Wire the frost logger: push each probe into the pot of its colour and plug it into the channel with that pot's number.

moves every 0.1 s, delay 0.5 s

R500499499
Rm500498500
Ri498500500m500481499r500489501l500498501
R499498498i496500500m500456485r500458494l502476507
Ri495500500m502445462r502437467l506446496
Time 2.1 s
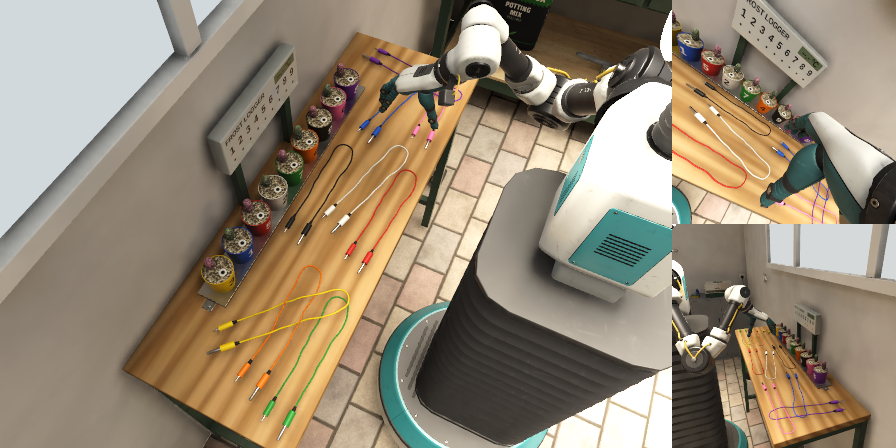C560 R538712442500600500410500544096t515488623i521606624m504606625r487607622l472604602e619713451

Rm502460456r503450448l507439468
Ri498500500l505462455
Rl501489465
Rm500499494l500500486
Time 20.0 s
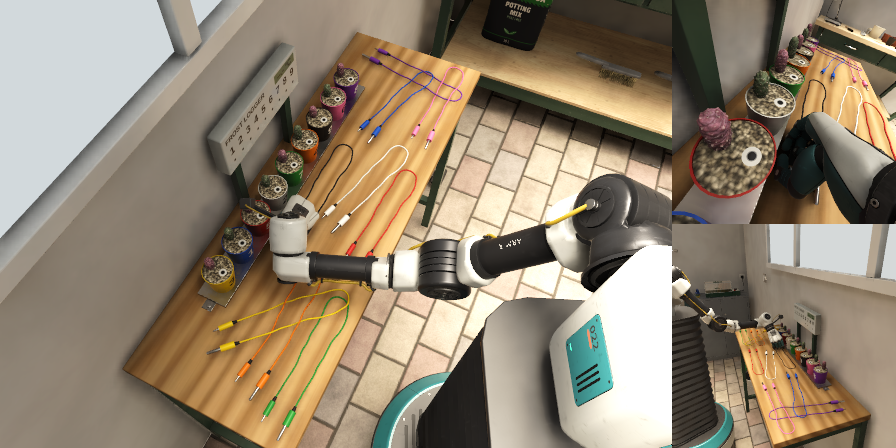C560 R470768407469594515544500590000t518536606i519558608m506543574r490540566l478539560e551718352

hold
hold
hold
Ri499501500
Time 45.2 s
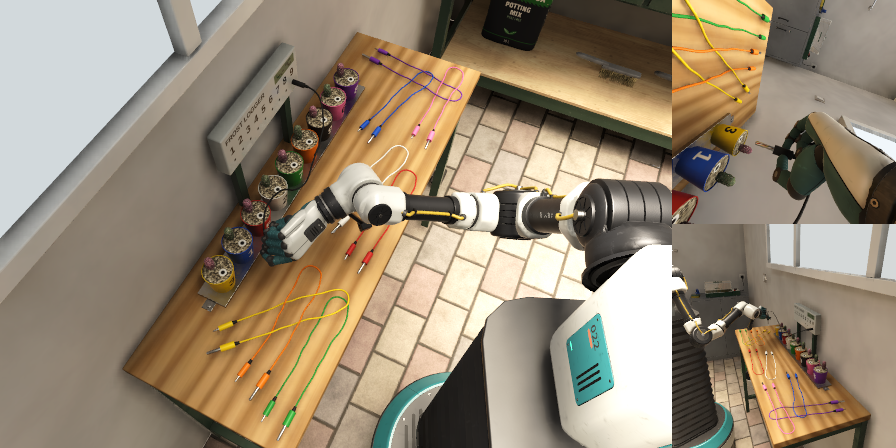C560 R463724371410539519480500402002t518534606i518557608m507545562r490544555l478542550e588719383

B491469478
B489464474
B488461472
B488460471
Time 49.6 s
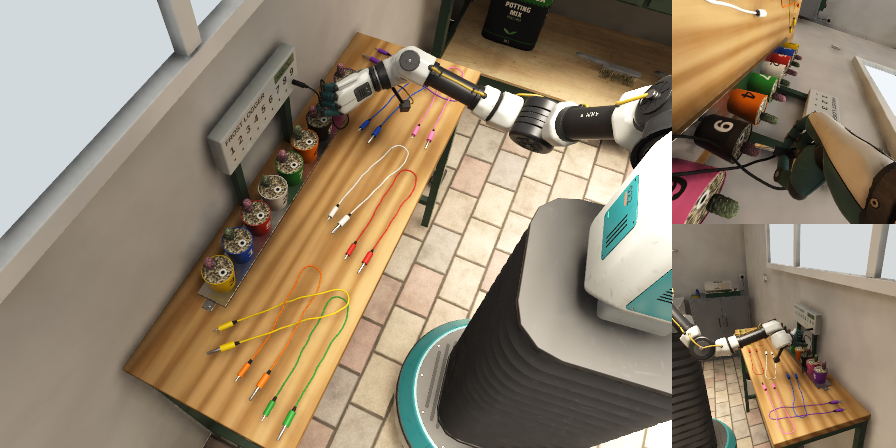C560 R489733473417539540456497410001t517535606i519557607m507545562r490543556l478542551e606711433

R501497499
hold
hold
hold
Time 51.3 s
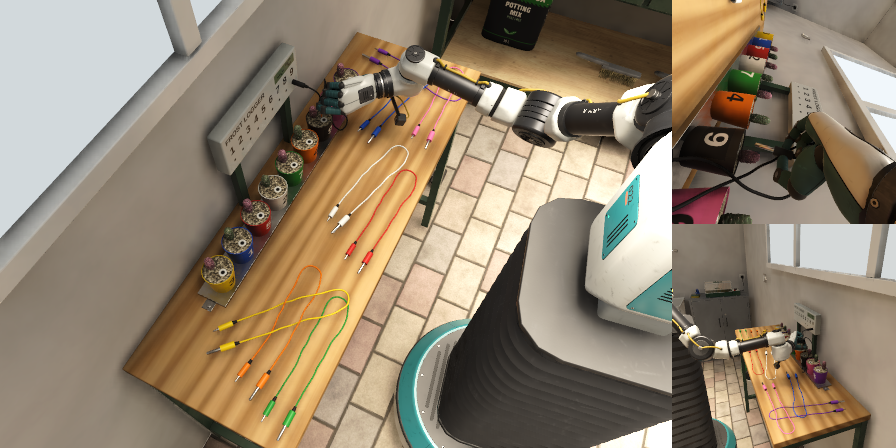C560 R489734472410528533459471414002t518534606i518557608m506545563r490544556l478542550e607710436

R501498499505500495500i502488493
R501498499508500493500
R501499499509500491500
R501502499507500493500
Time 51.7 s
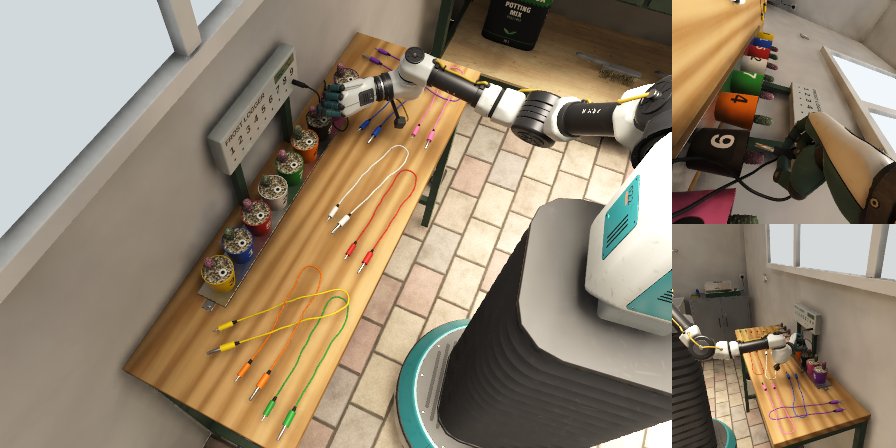C560 R489735472410528533459471414002t517534607i518557608m506545563r490544556l478542550e607710436

R501505499505500495500
R501507499
R501507499t504512494
R501509499
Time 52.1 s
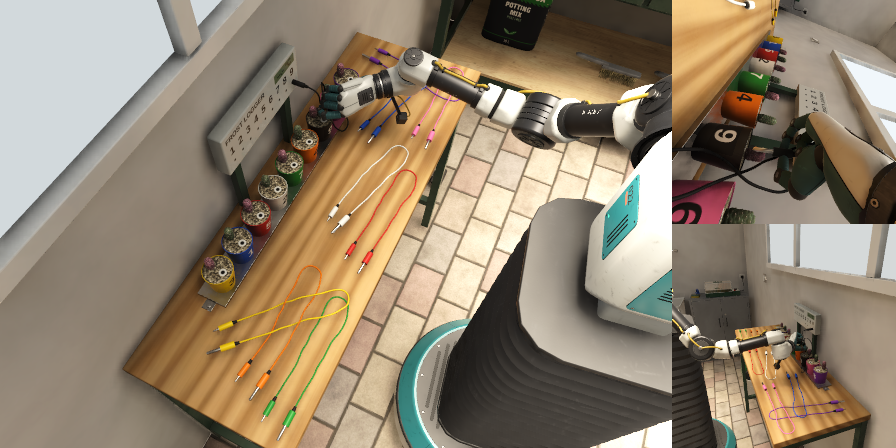C560 R489736473413534536457485411002t516534606i523556608m506545563r490544556l478542550e607711435

R501511498t504513493i498487492
Rt506515492i499485490
R502509500t507517491i500483489
R502507501t509519489i503481487
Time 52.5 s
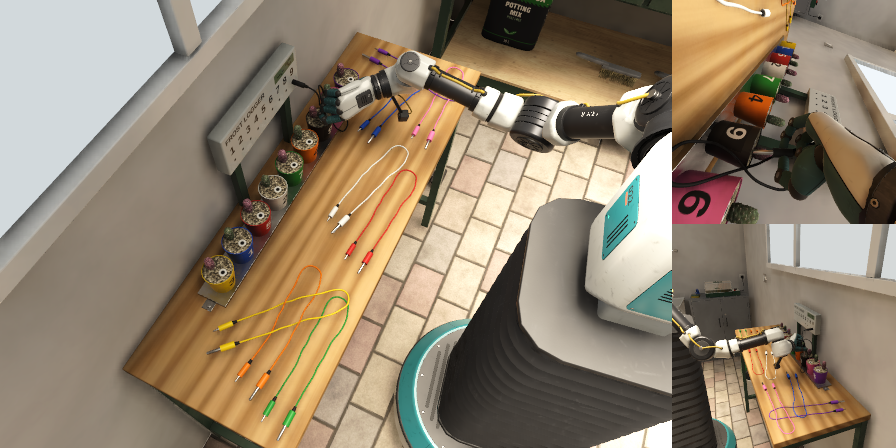C560 R489739473414535537457489411001t516534606i523556608m506545563r490544556l478542550e606711433

Rt510522487i504480486
Rt510523485i505478484
R502502499
R501498499t511523485
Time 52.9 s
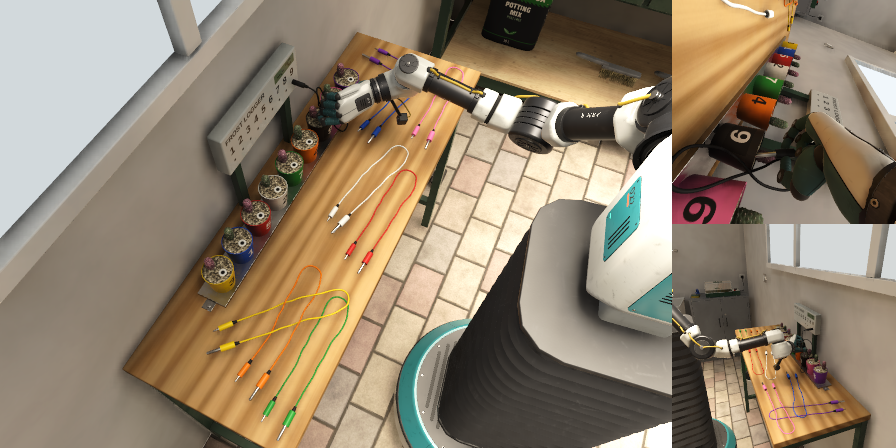C560 R489740472414535538457489411000t512535605i519557608m506545563r490544556l478542550e605711433

R501494499
R500491498
R500488496
R500488497t502522486i504479485
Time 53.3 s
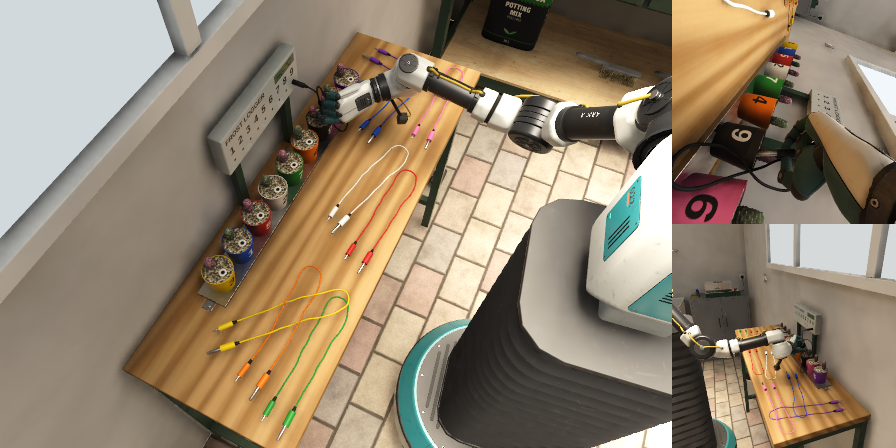C560 R489740472414535538456489411000t513536605i519556608m506545563r490544556l478542550e605711433

R500491497t500518490i504482489m500501499r500500499
Rt499514493i503486492m500501498r500500498l500500499
R501497499t499512495i502488493m500500499r500500499
Rl500500501
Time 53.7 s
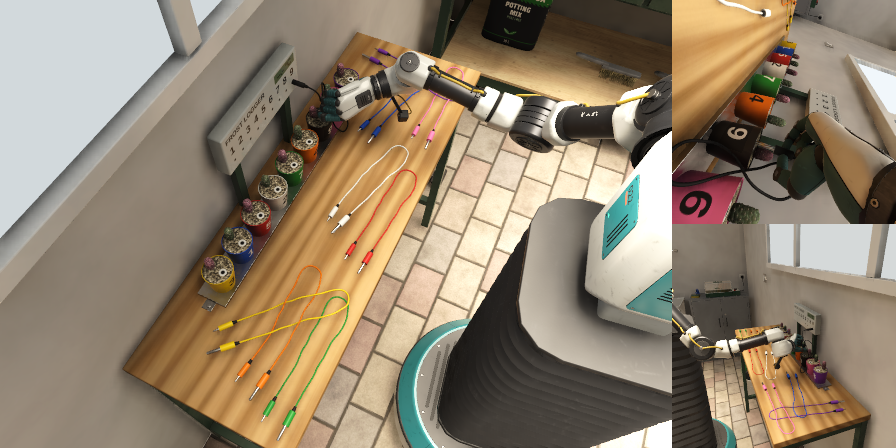C560 R489737473414536537456489411001t521535606i519556608m506545563r490544556l478542550e606711433

Rt500512494m500499501
hold
hold
R500498498500500503500
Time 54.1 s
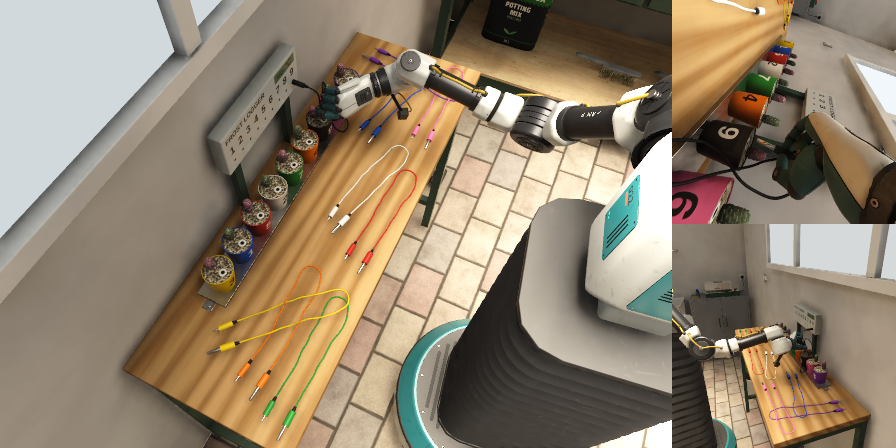C560 R489736472414536537456489411002t519535606i519557609m506546561r490544555l478542550e606711434

R501498499499500507500
R502499500498500509500t502510495i497490494r500500501
R502498500497500509500
R501498499498500507500t503510496
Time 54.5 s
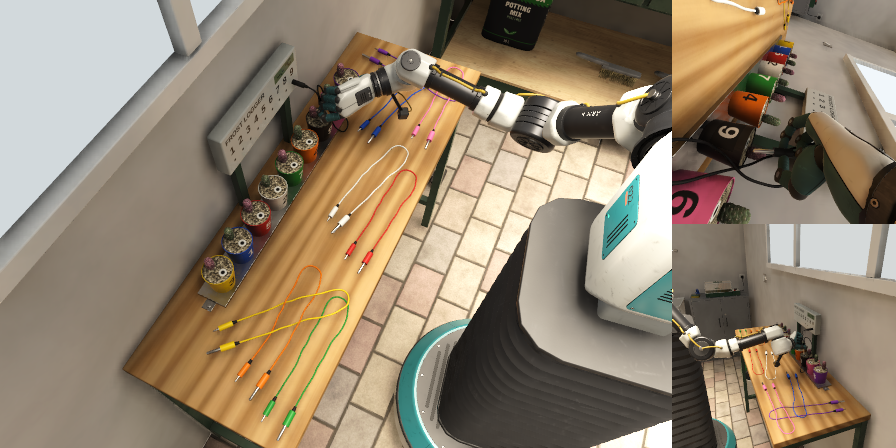C560 R489736472414536537456489411001t516535606i523556609m507545562r490544555l477542551e606711434

R500497499499500505500t502510496i502490494
Rt502509496
hold
hold
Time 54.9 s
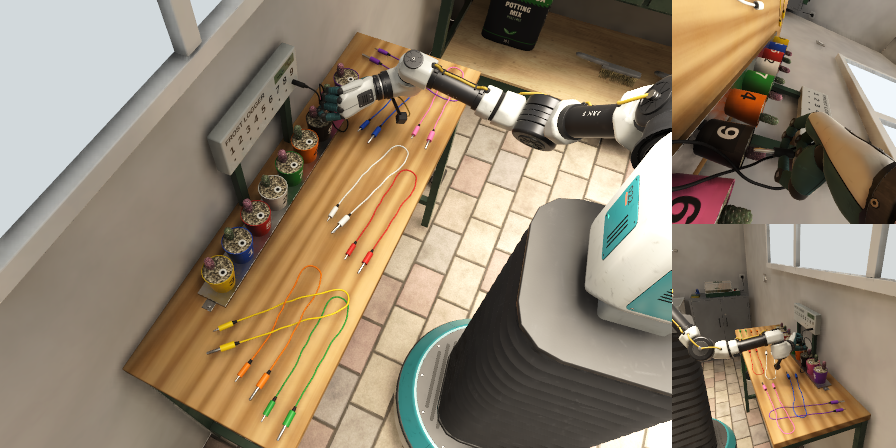C560 R489736473411527537458482411002t516534606i519557609m506545562r490544556l477542551e608711435

R501499498502500499500
R501499498504500497500
R501499497504500496500i501491495
R501498497504500496500
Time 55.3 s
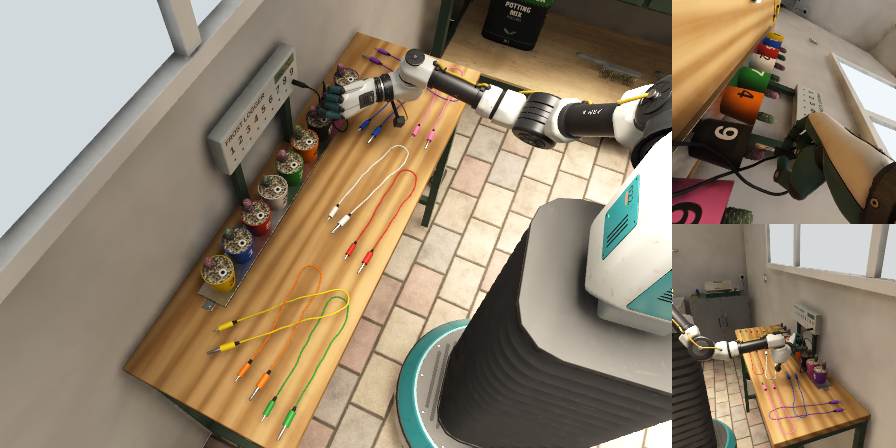C560 R489735473410523536459479411002t517534606i519557609m507545562r490544556l477542551e607710435

R501499498504500497500
hold
R501499498501500499500
R501498498
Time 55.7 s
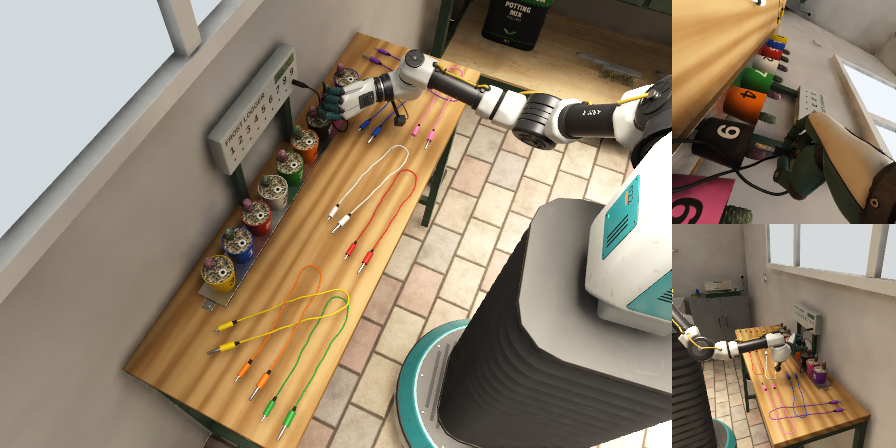C560 R489735473411525537458484411002t517534606i519557609m507545562r490544556l477542551e608711435

hold
hold
R501502499t501512494i502488493m500500501
R501505500t501513494
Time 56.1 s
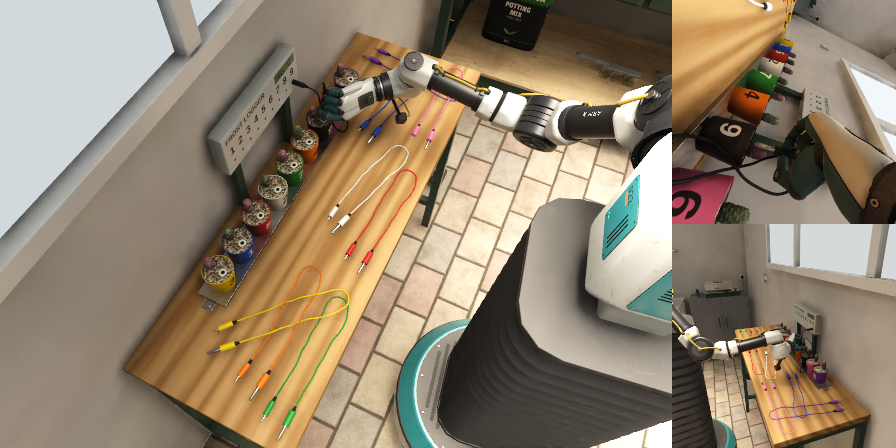C560 R489736472411526538458489410002t517534606i518557609m506545562r490544556l477542551e608711434

R501507499
R500507499
R500508499
R501508499
R501505498
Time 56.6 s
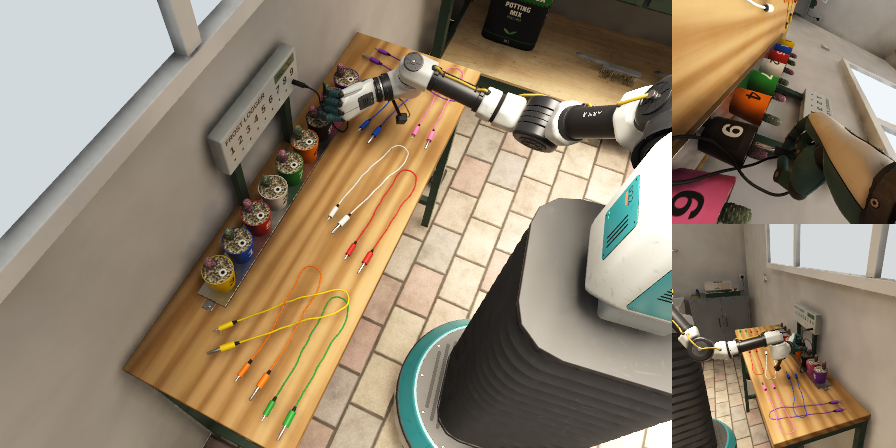C560 R489737472411527538458489410002t517534606i518557609m506545563r490544556l477542551e607711434

Rt503514493i503486491
Rt503516492i503484490
Rt503518490i504482488
Rt504523486i505478484
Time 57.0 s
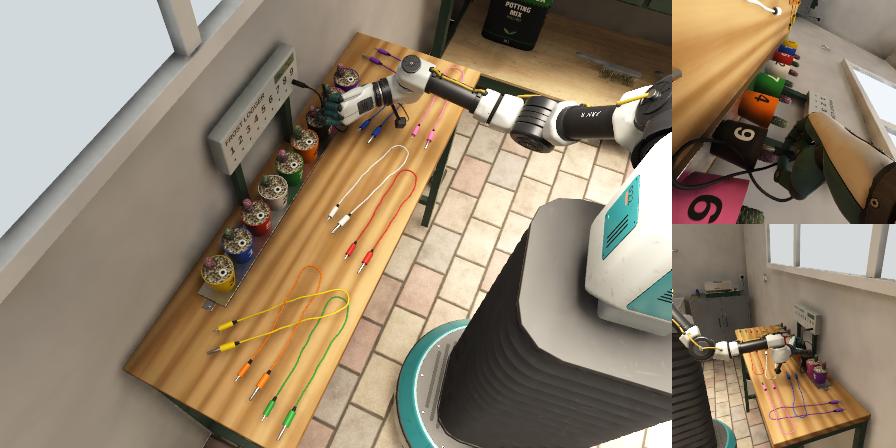C560 R489741473411526538458489410002t517534606i518557609m506545563r490544556l477542551e606711433

R502505499t505527481i506474479
R502507499t506528479i507473477
R502510499t506528480
R502512498
R501513498
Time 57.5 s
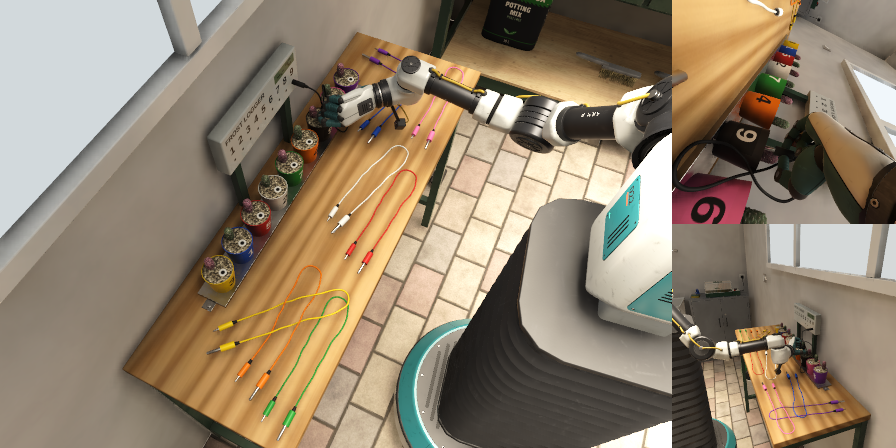C560 R489741472411526538458489410001t516535606i519557609m506545563r490544556l477542551e606711433

R502514498
R502516498
R502518498
R502520498
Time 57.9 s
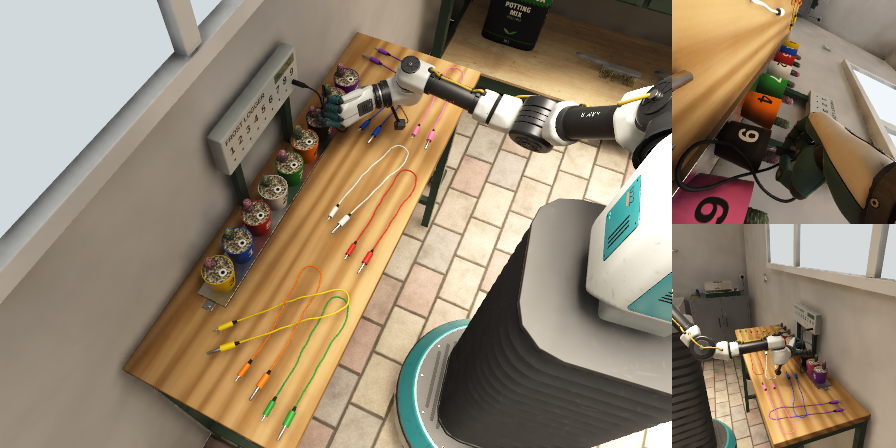C560 R489743473411526538458489410000t515536606i518557609m506545563r490544556l477542551e605711433

R502521498
hold
hold
R501512498
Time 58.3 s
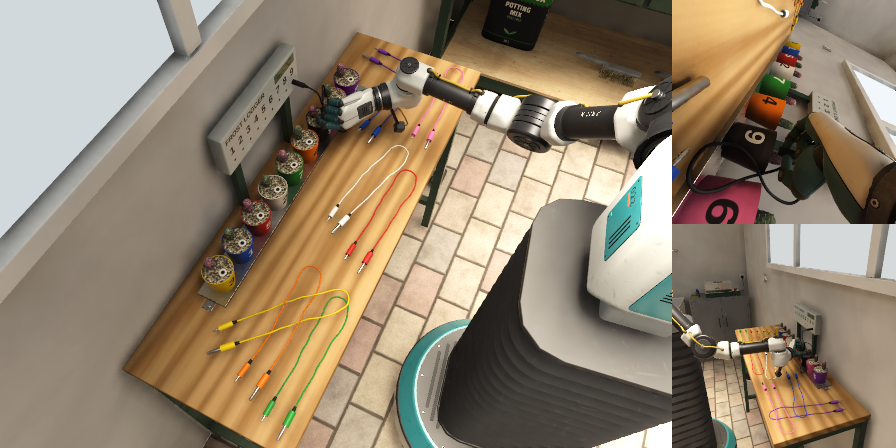C560 R489744473411525538458488410000t512537605i518558609m506545563r490544556l477542551e603710433

hold
hold
R501505498500500499500t508521487i505477484
R502499498500500500500t503508496i502491496
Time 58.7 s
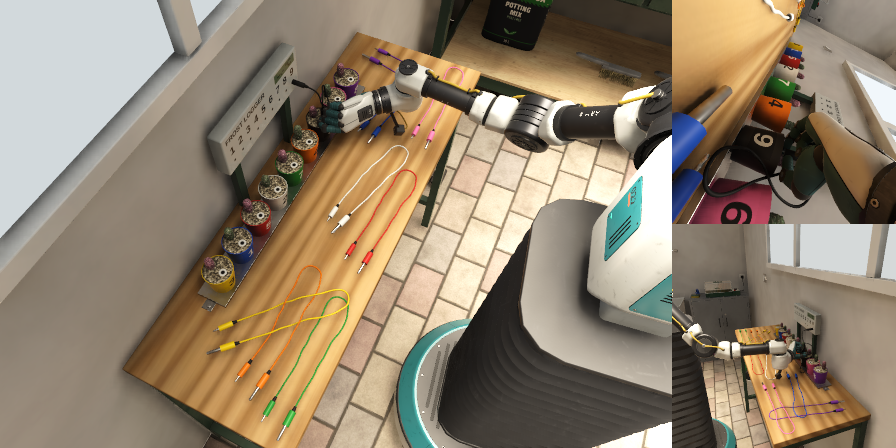C560 R489747473411525538458488410000t511537605i518558608m506545563r490544556l477542551e602710433

R501498498t500499500i500501500
Rt499497500i499503500
Rt500495500i499504499
R501498498t503493502i499506499m500499505r500498503l501498502
R501493498t506494501i500504499m500498507r500499503l501497504
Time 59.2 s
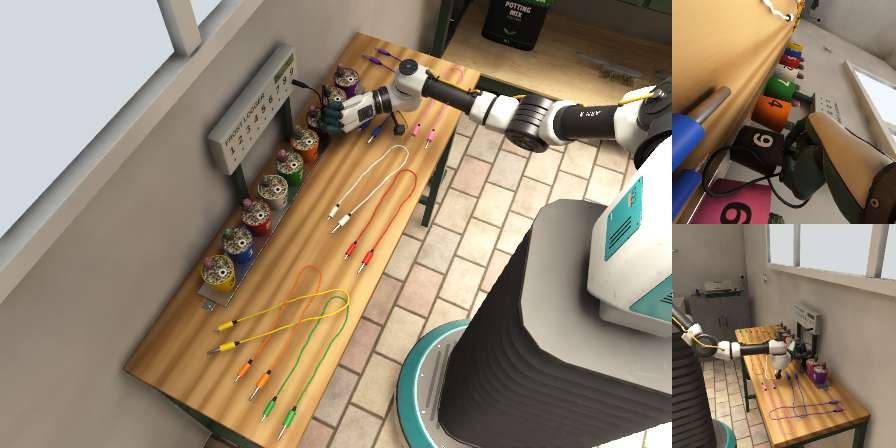C560 R489747473411526538458488410000t511537605i519558609m506545563r490544556l477542551e603710433

R502488498t505498501m500498507r500499505l501499504
R502486498i500499500m500500506r500499503l500499502
R502486497t502501500i500499500r500497504l500500502
R502487497m500501503r500499505
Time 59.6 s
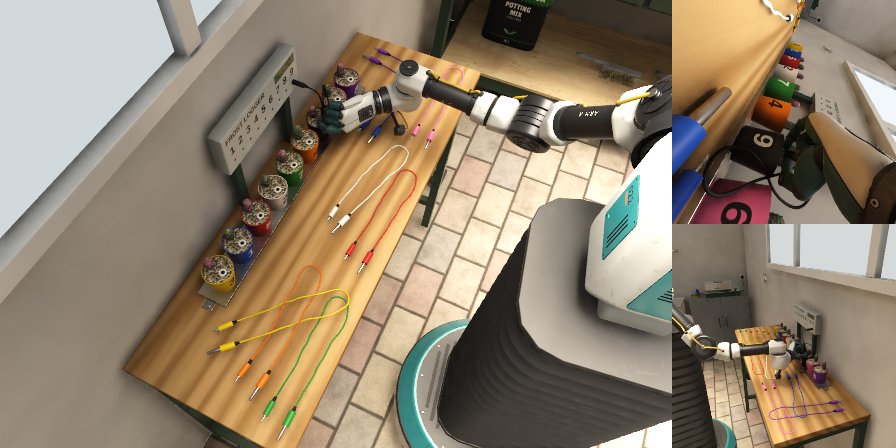C560 R489747473411526538458488410007t511531606i518563608m506544564r490543557l478542551e604711433

R502486498l501500502
R502486498r500500502
R502488498r500500501l500500502
R501492498l500500502
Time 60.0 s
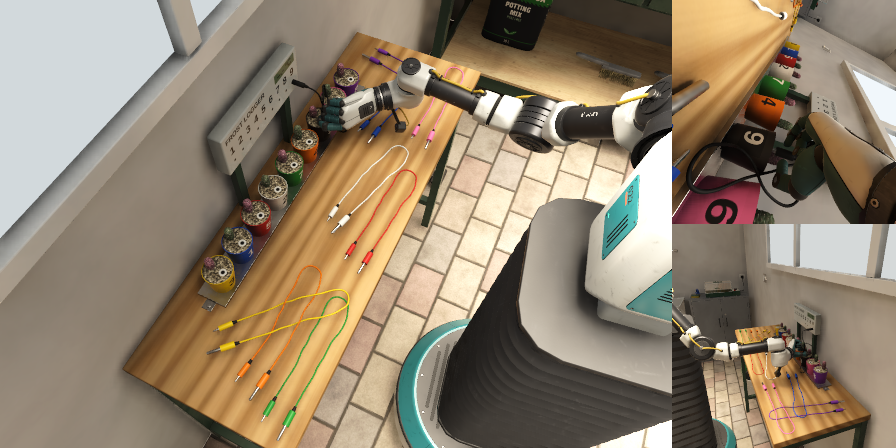C560 R490743472411526538458488410010t516529607i518564608m506543573r490541562l478540555e606711433

hold
hold
R497498500
R494499502
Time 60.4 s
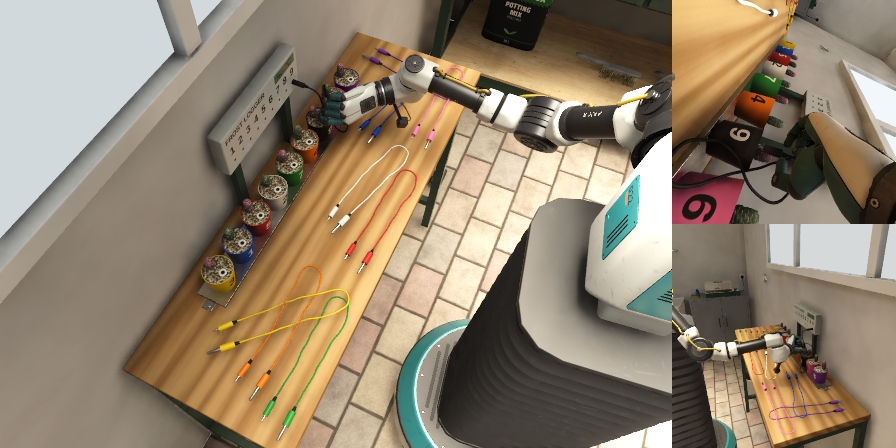C560 R490738472411526538458488410010t517529606i518564608m507544574r490540566l478540558e609712434

hold
hold
hold
hold
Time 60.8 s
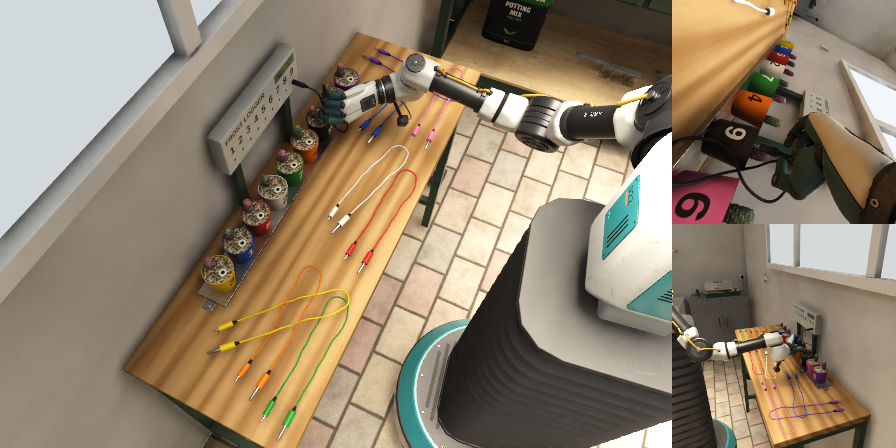C560 R490737472411525538458488410010t517529606i518564608m507544574r490540566l478540559e608711434

hold
Rt500505500i500495500
hold
Ri501495500
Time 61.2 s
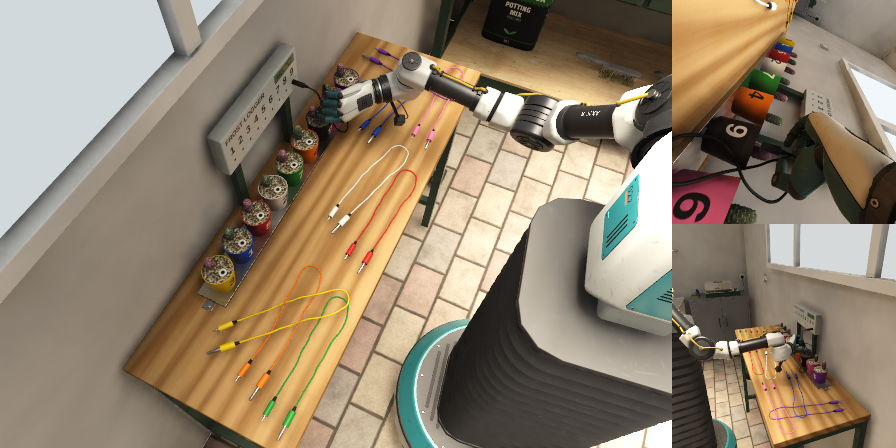C560 R488738473411525538458488410010t517529606i518564608m507544574r490540566l478540559e606711434

Rt500502500i501495500
Ri501495500
Rt500497500i500495500
Ri500495500
Ri500495499
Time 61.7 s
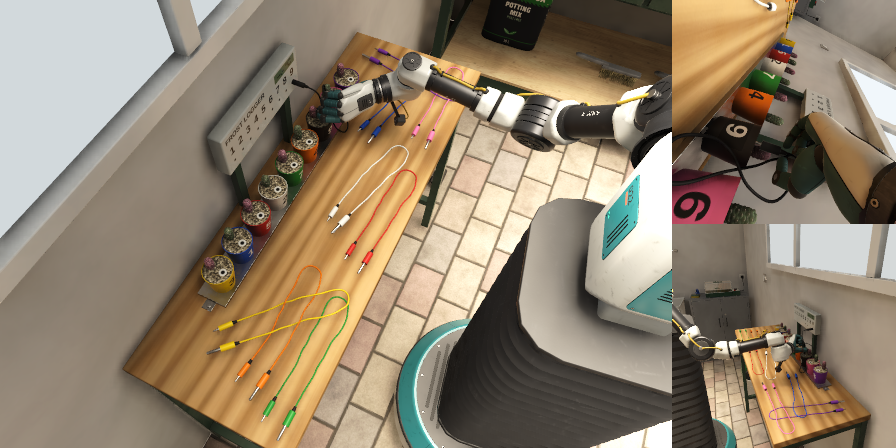C560 R488738473411525538458488410004t517533607i518560608m507544574r490540566l478540559e606711434

Rt501503499i501497498
Rt501512495i502491493m500500498r500500498l501500499
Rt502520489i504483487m500500497r500500497l501500497
R501498499t503524484i505478482m500500497
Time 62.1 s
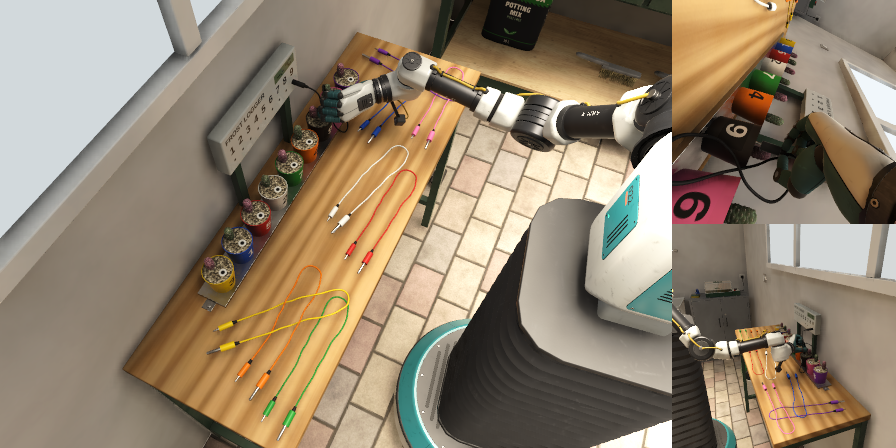C560 R488738473411525538458488410001t517533607i519555608m507544574r490540566l478540559e606711434

Rm500500497r500500497l501500498
Rm500500497r500500497l500500498
Rt503522485m500500497l500500498
Ri505478483m500500497r500500497l500500498
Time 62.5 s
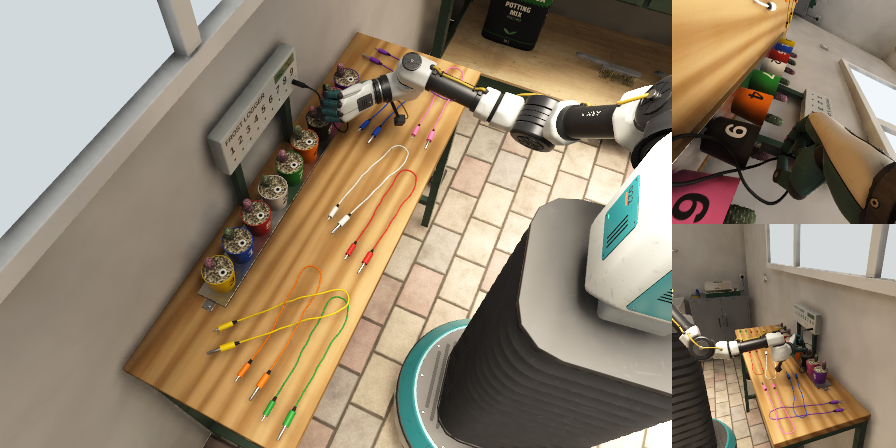C560 R488738473411525538458488410000t518536605i520552607m507544573r490540565l479540559e606711434

Rt504523485m500500497l500501498
R501500499i506477482m500500497r500501497l500501498
R501501499
R501502498t504523484i506477481m500501497r500501498l500501498
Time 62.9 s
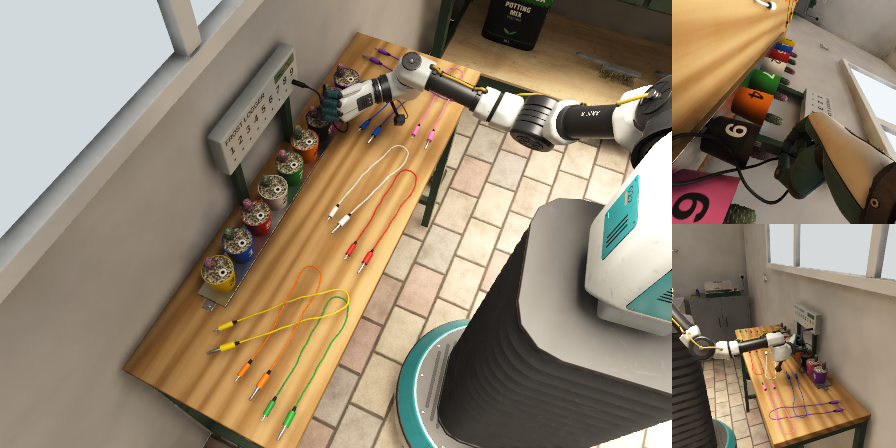C560 R488738473411525538458488410000t518538605i519551607m507544569r490540561l479540555e606711434

R501504498
R502507499
R502509499r500501499
R501512499
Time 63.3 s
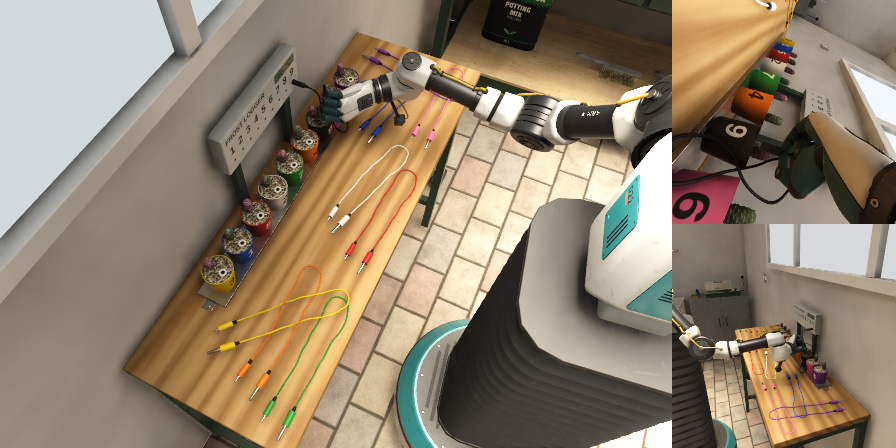C560 R488738473411525538458488410000t517538605i519552608m507544565r490541558l478541553e606711434

R501514499
R502516499
R502518499
R503521499
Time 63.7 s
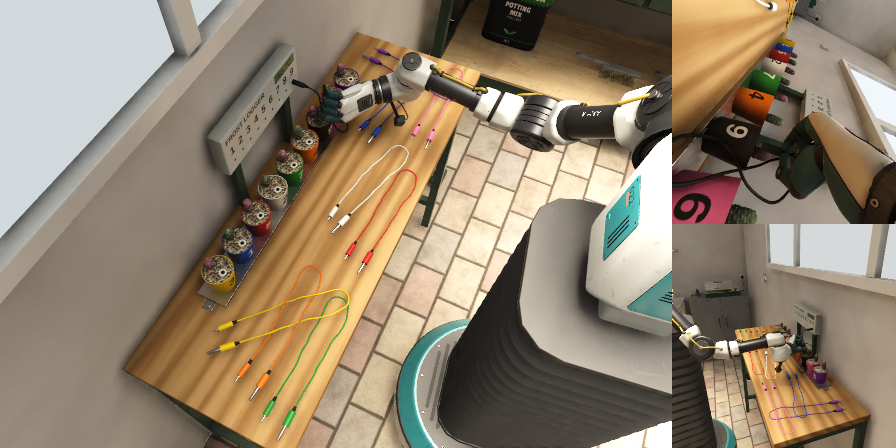C560 R488738473411525538458488410000t516538605i519552608m507545563r490541557l478541551e606711434

R503521499
hold
Rt506520488i506476478r499501499
hold
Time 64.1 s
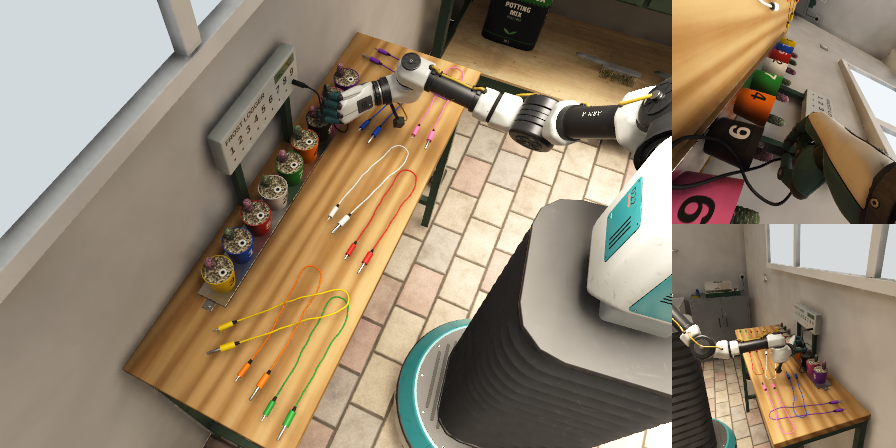C560 R488739473411524538458487410000t514539604i519552608m507545563r490542556l478541551e604710434

hold
R503505496500500499500t505516491i505479481m500500501r500500501
R502500497500500500500t504505499i503492491m500498503r500499504l501498502
R501499497t502492504i499507497m500498507r500498508l501498506
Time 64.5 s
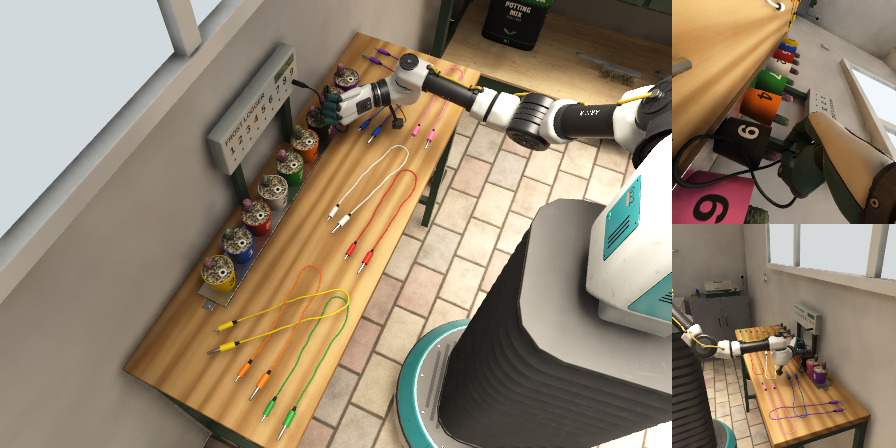C560 R488741474411524538458487410000t515542602i519552609m507545563r490542556l478541551e603710434

R502499497t502487505i499514499m499499510r500499506l500499505
Rt501485505i498515500l500499503
R503497497t501489502i499510501m500501504r500500502l500500502
R506496496t500497499i499502500m500501502r500500502
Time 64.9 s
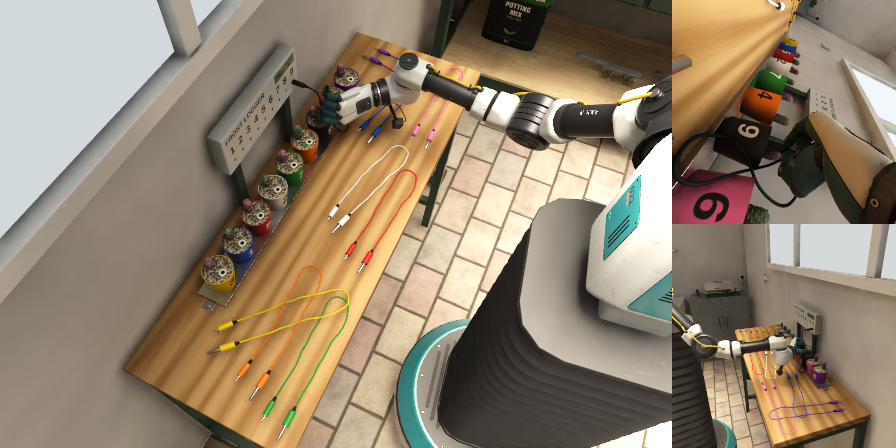C560 R488741474411525538458487410000t516542602i519551609m507545563r490542556l478541551e603710434

R511495494t500501499i500499500r500500502l501500502
R515493493i500498500
R517489493499500500500r500499501l500500502
R520488492496502498500t500501500l500500501
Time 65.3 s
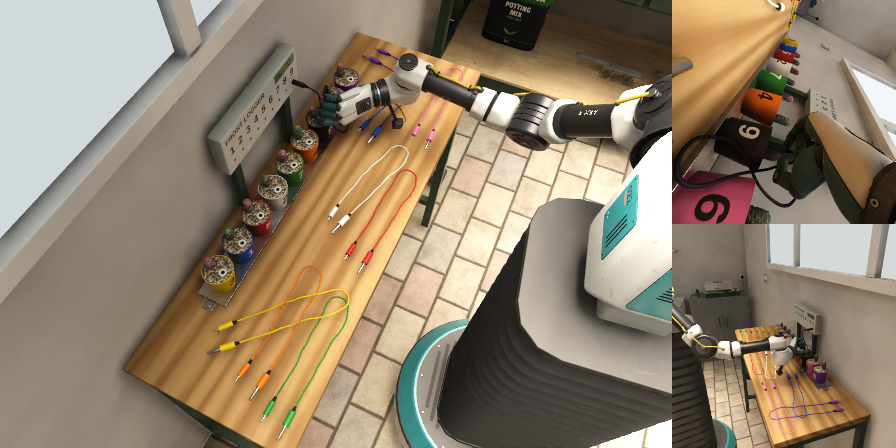C560 R488742474411525538458487410011t518529608i518565607m506543573r490541563l478539557e604710434

R523488492491505496500
R522494494486508493500
R519500497482510491500
R518505499479511490500
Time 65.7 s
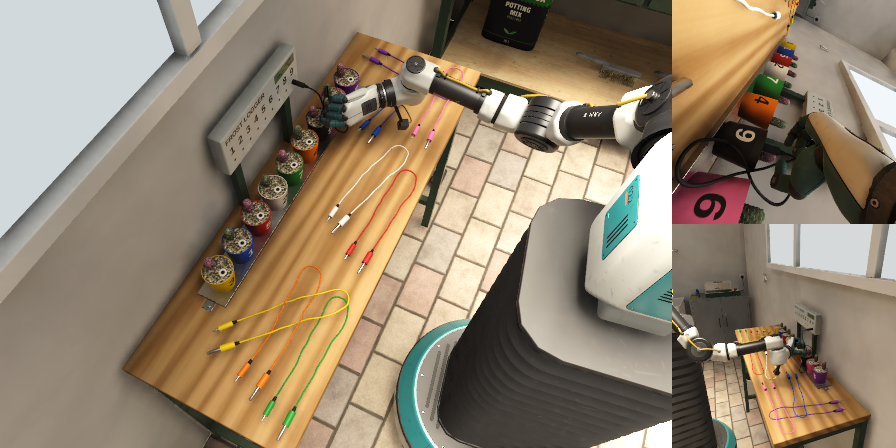C560 R493740472411525538458487410012t518528607i517566608m506544574r490541565l479539559e613712434

R518506500478512490500
R518506500479512489500
R518506500479512489500
R518507500478512490500
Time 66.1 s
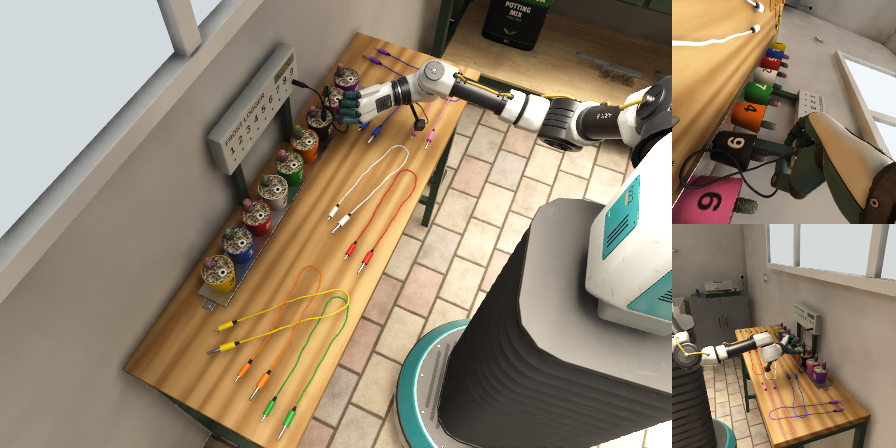C560 R502738470417538540449478417011t518529607i517565608m506544574r490540566l478539560e625714435

R518507500478512490500
R518507501479512489500
R518507501479512489500
R518507502478512489500
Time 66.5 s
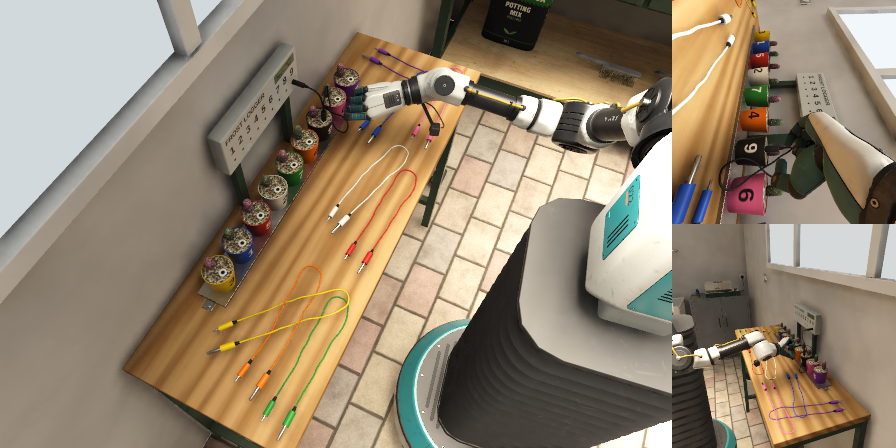C560 R510742470431562538432464436011t518529607i517565608m506544574r490540566l478539560e631715434

R518508502478512489500
R518508502478512489500
R518508501478512489500
R518508502479512489500
